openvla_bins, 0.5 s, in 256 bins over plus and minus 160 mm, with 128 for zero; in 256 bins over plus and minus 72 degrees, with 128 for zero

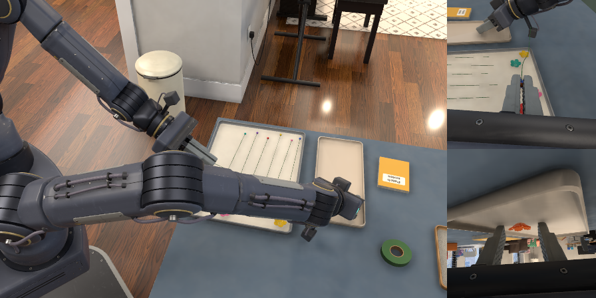R 292 108 1030, 50 0 87, -78 -42 45, 42. L -30 27 970, 81 59 2, -43 62 -65, 3. Camera 806, 0 -73 -69

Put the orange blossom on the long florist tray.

128 128 127 128 128 128 57 128 128 128 128 128 128 0
